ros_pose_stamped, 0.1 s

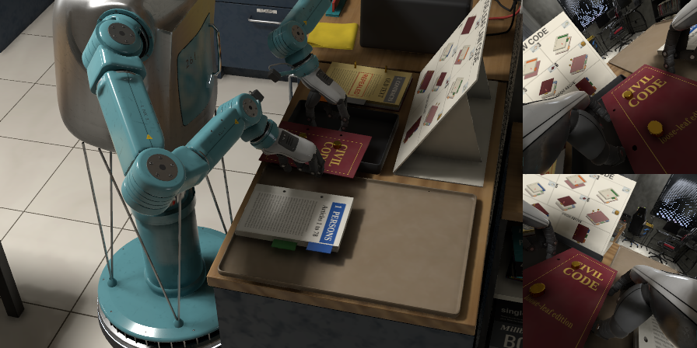R 421 -125 35, 2 33 -94, 100 -6 0, 35, tips 14 12 125, 15 80 126, 6 44 74. L 433 41 34, -1 -13 -99, -100 5 0, 35, tips 13 -13 124, 15 -81 125, 6 -44 74. Base. Camera 806 -1446 1143, -27 73 -63, 95 30 -5
right_pose: {position: {x: 0.4211, y: -0.1250, z: 0.0350}, orientation: {x: -0.719, y: -0.674, z: -0.123, w: 0.116}}
right_gripper: {position: 0.0345}
right_thumb: {thumb_x: 0.0139, thumb_y: 0.0124, thumb_z: 0.1246}
right_index: {index_x: 0.0149, index_y: 0.0804, index_z: 0.1256}
right_middle: {middle_x: 0.0062, middle_y: 0.0435, middle_z: 0.0742}
left_pose: {position: {x: 0.4333, y: 0.0414, z: 0.0338}, orientation: {x: 0.686, y: -0.725, z: 0.044, w: 0.046}}
left_gripper: {position: 0.0345}
left_thumb: {thumb_x: 0.0133, thumb_y: -0.0127, thumb_z: 0.1241}
left_index: {index_x: 0.0146, index_y: -0.0808, index_z: 0.1251}
left_middle: {middle_x: 0.0063, middle_y: -0.0437, middle_z: 0.0745}
base: {forward: 0.0000, left: 0.0000, turn_left: 0.000}

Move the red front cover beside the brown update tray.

right_pose: {position: {x: 0.4210, y: -0.1233, z: 0.0375}, orientation: {x: -0.719, y: -0.674, z: -0.124, w: 0.117}}
right_gripper: {position: 0.0344}
right_thumb: {thumb_x: 0.0155, thumb_y: 0.0121, thumb_z: 0.1247}
right_index: {index_x: 0.0152, index_y: 0.0802, index_z: 0.1256}
right_middle: {middle_x: 0.0063, middle_y: 0.0435, middle_z: 0.0737}
left_pose: {position: {x: 0.4330, y: 0.0392, z: 0.0359}, orientation: {x: 0.686, y: -0.725, z: 0.045, w: 0.048}}
left_gripper: {position: 0.0344}
left_thumb: {thumb_x: 0.0145, thumb_y: -0.0120, thumb_z: 0.1242}
left_index: {index_x: 0.0149, index_y: -0.0810, index_z: 0.1251}
left_middle: {middle_x: 0.0063, middle_y: -0.0437, middle_z: 0.0741}
base: {forward: -0.0001, left: 0.0001, turn_left: 0.000}
